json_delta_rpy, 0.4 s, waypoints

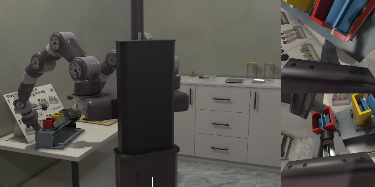R 435 269 116, 30 76 -58, 82 -52 -25, 31. L 503 363 78, 39 -36 -85, -86 19 -48, 0. Base. Camera -1245 463 592, 91 -36 -19, -37 -93 -1

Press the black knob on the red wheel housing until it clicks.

{"right": {"position": {"x": 3.8, "y": 5.8, "z": -0.8}, "rotation": {"roll": 0.2, "pitch": -0.8, "yaw": 0.0}, "grip": 0.23}, "left": {"position": {"x": -2.0, "y": -3.1, "z": -0.4}, "rotation": {"roll": -0.7, "pitch": 0.0, "yaw": -0.5}}, "base": {"forward": 0.0, "left": 0.2, "turn_left": 0.0}}
